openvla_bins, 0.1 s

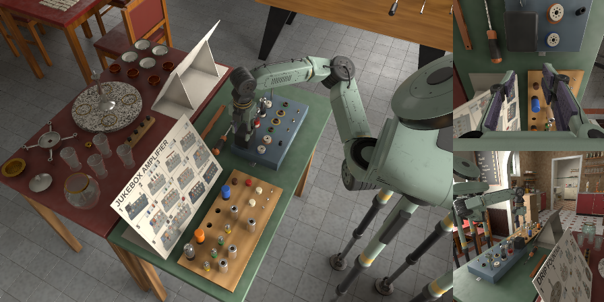R 57 -73 1331, 2 60 80, 89 36 -29, 46. Base. Camera 1189, -2 -61 -79

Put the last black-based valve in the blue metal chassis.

118 148 118 128 128 128 98 128 128 128
